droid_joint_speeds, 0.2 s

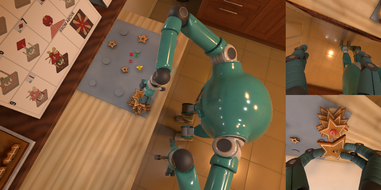R joints 139 52 -89 111 94 -74 -8, 492 -8 184, 37 9 -92, -16 99 4, 41, tips 0 -30 130, 12 32 131, -12 23 129. L joints 79 93 -11 130 -57 114 -22, 325 296 229, 1 1 -100, 0 -100 -1, 126, tips 0 75 145, 12 -74 147, -12 -74 147. Torso joints 397. Base. Camera 468 273 1058, 1 -31 -95, -100 -10 2

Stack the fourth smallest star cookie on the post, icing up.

[-0.19, -0.05, -0.09, 0.12, -0.28, 0.13, 0.18, 0.79, 0.000, 0.000, 0.000, 0.000, 0.000, 0.000, 0.000, 0.000, 0.000, 0.00, 0.00, 0.00, 0.00, 0.00, 0.00, 0.00, 0.00, 0.000, 0.000, 0.000, 0.000, 0.000, 0.000, 0.000, 0.000, 0.000, 0.000, 0.000, 0.000, 0.00]
